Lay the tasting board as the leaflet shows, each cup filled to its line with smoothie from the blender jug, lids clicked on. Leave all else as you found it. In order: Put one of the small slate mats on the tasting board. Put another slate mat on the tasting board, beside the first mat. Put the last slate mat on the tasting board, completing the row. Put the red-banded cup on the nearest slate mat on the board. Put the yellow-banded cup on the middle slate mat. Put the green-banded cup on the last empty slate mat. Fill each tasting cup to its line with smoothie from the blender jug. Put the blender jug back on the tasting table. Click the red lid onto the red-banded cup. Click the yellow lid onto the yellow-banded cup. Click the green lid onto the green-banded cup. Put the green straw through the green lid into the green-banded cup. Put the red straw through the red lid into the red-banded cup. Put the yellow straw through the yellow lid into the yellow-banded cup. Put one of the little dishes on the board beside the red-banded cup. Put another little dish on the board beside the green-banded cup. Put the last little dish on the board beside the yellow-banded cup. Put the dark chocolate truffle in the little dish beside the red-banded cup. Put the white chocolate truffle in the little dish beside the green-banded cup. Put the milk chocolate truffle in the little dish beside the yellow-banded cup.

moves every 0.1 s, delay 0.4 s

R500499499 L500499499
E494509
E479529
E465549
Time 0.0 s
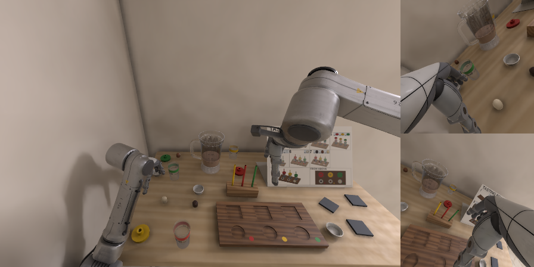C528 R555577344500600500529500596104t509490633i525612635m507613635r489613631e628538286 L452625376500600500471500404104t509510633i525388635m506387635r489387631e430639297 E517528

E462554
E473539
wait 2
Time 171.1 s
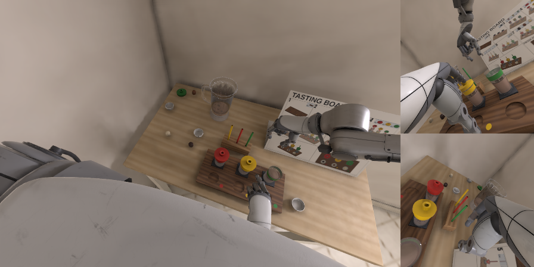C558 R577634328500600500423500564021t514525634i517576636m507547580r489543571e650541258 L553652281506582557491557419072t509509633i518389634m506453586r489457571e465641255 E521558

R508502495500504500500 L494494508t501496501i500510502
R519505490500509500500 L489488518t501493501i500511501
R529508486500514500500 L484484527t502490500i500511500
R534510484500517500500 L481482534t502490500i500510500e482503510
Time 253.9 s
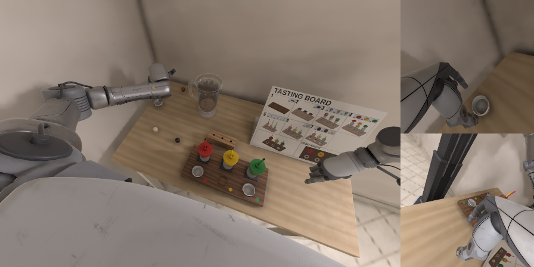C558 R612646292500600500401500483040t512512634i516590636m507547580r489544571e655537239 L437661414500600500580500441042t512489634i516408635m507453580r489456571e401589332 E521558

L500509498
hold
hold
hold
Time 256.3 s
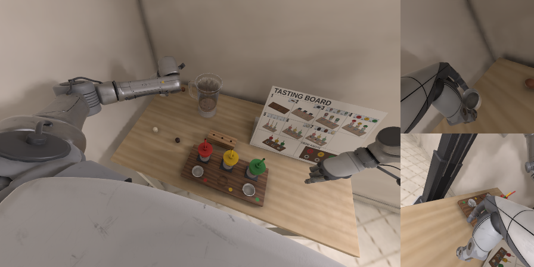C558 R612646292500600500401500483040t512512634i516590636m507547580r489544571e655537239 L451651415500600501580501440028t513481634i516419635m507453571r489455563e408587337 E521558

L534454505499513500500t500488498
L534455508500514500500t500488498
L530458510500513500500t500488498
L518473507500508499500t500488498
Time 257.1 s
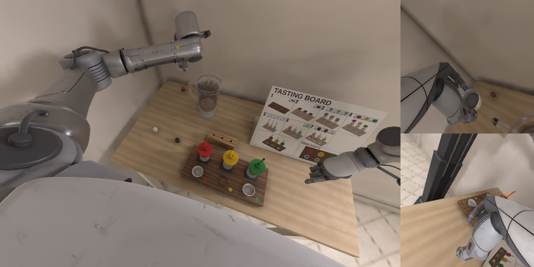C558 R612646292500600500401500483040t512512634i516590636m507547580r489544571e655537239 L480613420499600500554500416029t513481634i516419635m507451567r488453560e419572348 E521558

Lt500488498
L505491506500503500500t500488498
L514477519500509500500t500488498e517483510
L523472523500512500500t500488498e523479512
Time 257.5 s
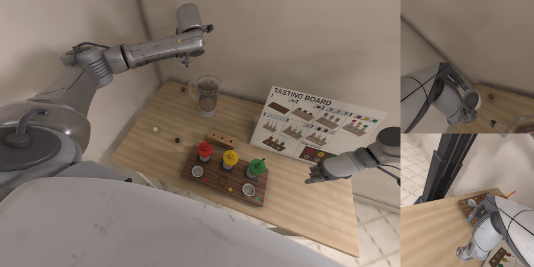C558 R612646292500600500401500483040t512512634i516590636m507547580r489544571e655537239 L482611421500600500552500414029t513481634i516419635m507451567r488453560e420571349 E521558

L528478518500513500500t500488498
L530489500501513500500t500488498
L532497477501514499500t500488498
L532504460501515499500t500488498
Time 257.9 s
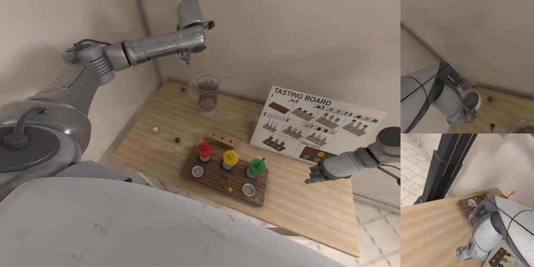C558 R612646292500600500401500483040t512512634i516590636m507547580r489544571e655537239 L484607425500600500547500412029t513481634i516419635m507451567r488453560e423568351 E521558

L530506453500516500500t500488498e498509497
L529508452500516500500t500488498e500508498
L529510452500516500500t500488498e501509498
L529511452499516500500t500488498
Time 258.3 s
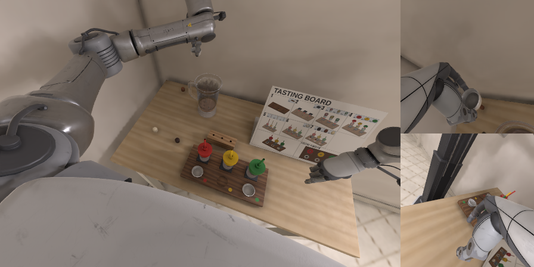C558 R611646292500600500401500483040t512512634i516590636m507547580r489544571e654537238 L497602425500600500529500404029t513481634i516419635m507451567r488453560e428564353 E521558

L529509452499517499500t500488498
L529509451499517499500t500488498
L529510450499517500500t500488498
L528509451499517500500t500488498e514508500
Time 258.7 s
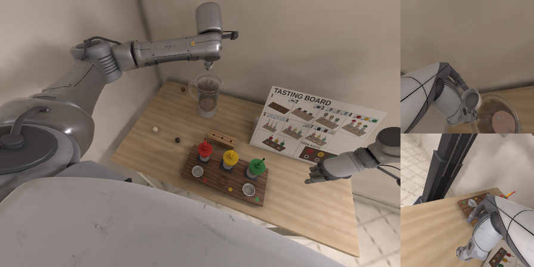C558 R612646292500600500401500483040t512512634i516590636m507547580r489544571e655537239 L510605406500600501506501400029t513481634i516419635m507451567r488453560e427568352 E521558

L529509452499517500500t500488498e515508500
L529509452499517500500t500488498e518509500
L529509452499517500500t500488498e520511499
L528508452499517500500t499488498e521510499
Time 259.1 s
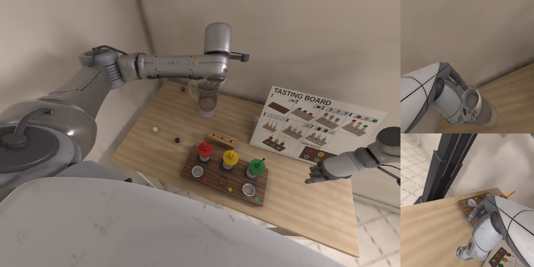C558 R612646292500600500401500483040t512512634i516590636m507547580r489544571e655537239 L523609386500600501482501402029t513481634i516419635m507451567r488453560e430574351 E521558

L527506451499517499500t499488498e521508499
L527504450500517499500t499488498
L526502450500517500500t499488498
L526500450499517500500t499488498
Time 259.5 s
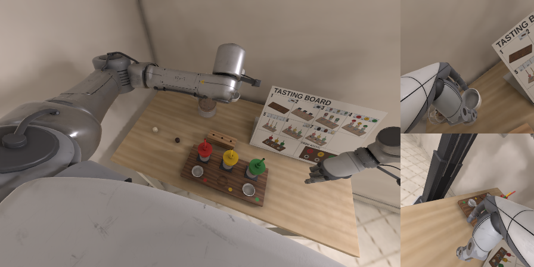C558 R612646292500600500401500483040t512512634i516590636m507547580r489544571e654537239 L536614366500600501458500409029t513481634i516419635m507451567r488453560e437578351 E521558

L526498450499517500500t499488498
L525496449499517500500t499488498e531500498
L524493449499517499500t499488498e532497498
L523492450499517499500t499488498
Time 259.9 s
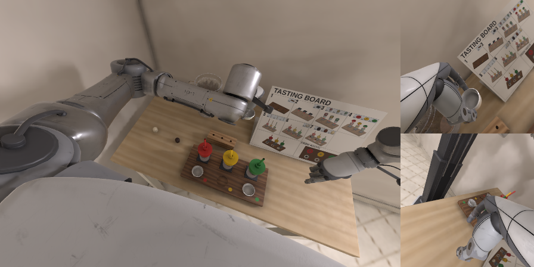C558 R611646292500600500401500483040t512512634i516590636m507547580r489544571e654537239 L549616346500600501437501423029t513481634i516419635m507451567r488453560e448581351 E521558

L522491449500517500500t499488498
L522490449500517500500t499488498
L523489449499516500500t499488498
L522490449499516499500t499488498
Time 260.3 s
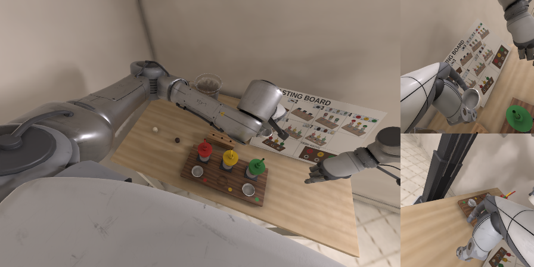C558 R611647292500600500401500483040t512512634i516590636m507547580r489544571e654537239 L560615325500600501419500441029t513481634i516419635m507451567r488453560e461581350 E521558

L521492449499516499500t499488498
L515498450500516500500t499488498e533495487
L506507453500515500500t499488498e523501488
L491519466499514499500t499488498e502510494
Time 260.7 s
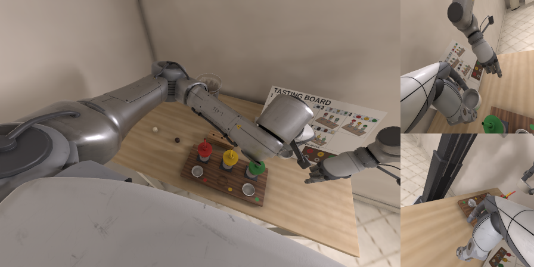C558 R611646292500600500401500483040t512512634i516590636m507547580r489544571e654537239 L571611303499600501407500462029t513481634i516419635m507451567r488453560e478580347 E521558

L475530484499514499500t499488498e476519503
L464537502499515500500t499488498e456520511
L459538512499515500500t499488498e446516514
L459538517499514500500t499488498e443510514
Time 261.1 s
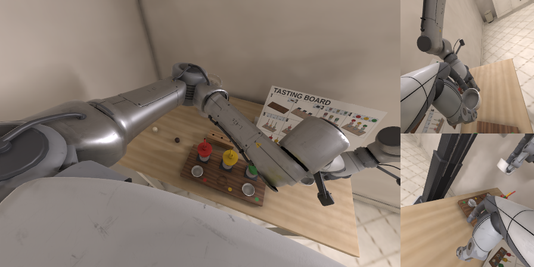C558 R611646292500600500401500483040t512512634i516590636m507547580r489544571e654537240 L577611283499600501401499485029t513481634i516419635m507451567r488453560e492579341 E521558

L460538517499514500500t499488498
L461538517499514500500t499488498
L460537517500514500500t499488498
L460537517500513500500t499488498
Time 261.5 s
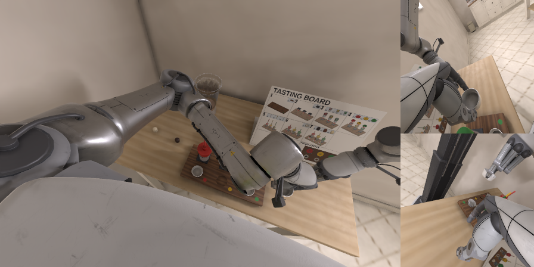C558 R611646292500600500401500483040t512512634i516590636m507547580r489544571e654537240 L565625281500600501400500506029t513481634i516419635m507451567r488453560e477586344 E521558

L460537517500513501500t499488498
L461536517499512501500t499488498
L463534516499511500500t499488498
L468529514500509500500t499488498
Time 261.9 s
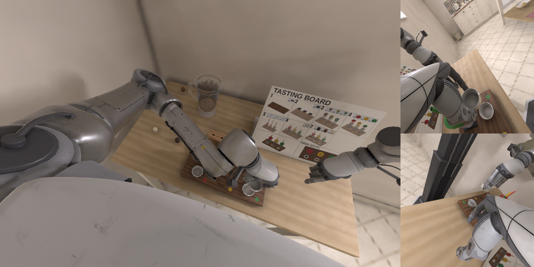C558 R611646292500600500401500483040t512512634i516590636m507547580r489544571e654537239 L549641288501600501404500527029t513481634i516419635m507451567r488453560e454588347 E521558

L475523511500507500500t499488498e487486504
L484514506500505501500t499488498e495488505
L492506503t499488498e499493503
Lt499488498
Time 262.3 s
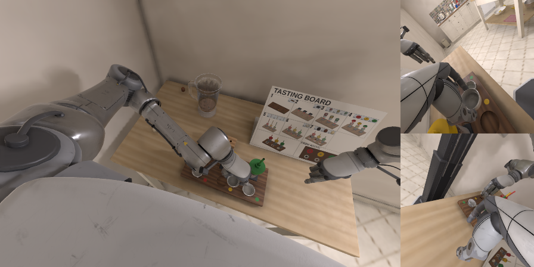C558 R612646292500600500401500483040t512512634i516590636m507547580r489544571e655537239 L533657295501600500410501544029t513481634i516419635m507451567r488453560e437585348 E521558

Lt499488498
Lt499488498
Lt499488498
Lt499488498
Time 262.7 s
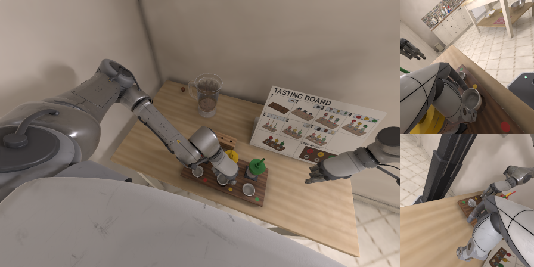C558 R612646292500600500401500483040t512512634i516590636m507547580r489544571e655537239 L526664298500600500414500550029t513481634i516419635m507451567r488453560e432582349 E521558

Lt499488498
Lt499488498
L499503499t499488498
L500509498t498488498
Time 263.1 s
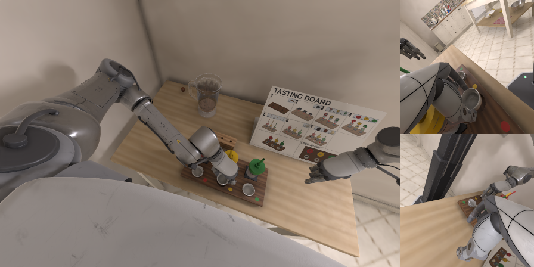C558 R612647292500600500401500483040t512512634i516590636m507547580r489544571e655537239 L526664298500600500414500550029t513481634i516419635m507451567r488453560e433582349 E521558

L500512498t498488498
L499512499t498488498
L499509500t498488498
Lt498488498
